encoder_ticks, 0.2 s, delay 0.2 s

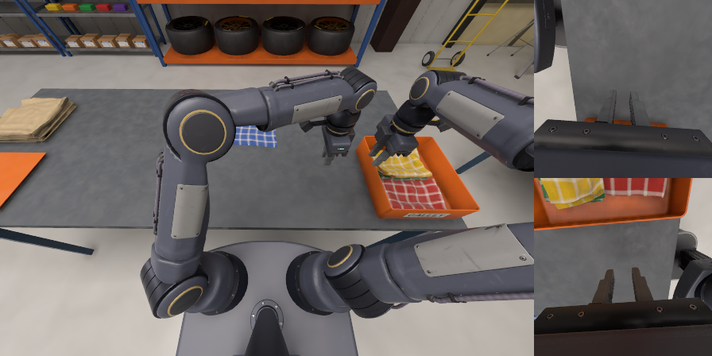R joints 47 6 40 98 -21 76 -92, 389 -339 1013, 0 5 -100, -100 0 0, 26. L joints -44 51 18 64 -23 82 -26, 389 -187 1012, 0 -5 -100, 100 0 0, 20. Torso joints 452. Base. Head 0 58. Camera 41 0 1451, 53 0 -85, 0 -100 0
2585,2117,2504,3158,1804,2917,997,26,1548,2630,2249,2779,1783,2980,1747,20,452,0,0,2048,2048,2708

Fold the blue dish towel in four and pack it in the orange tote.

2587,2117,2503,3158,1805,2917,994,26,1546,2632,2249,2776,1782,2982,1747,20,452,0,104,2049,2048,2707
